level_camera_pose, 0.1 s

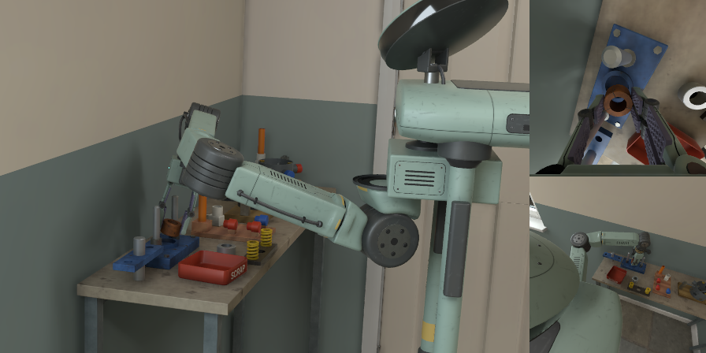R -192 516 1969, -25 97 -3, 96 26 12, 42. Base. Camera 600, 1 20 98, 100 -4 0
R452629742475597497596526512042 B500500500

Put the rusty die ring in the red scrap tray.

R458628735481598496597519513033
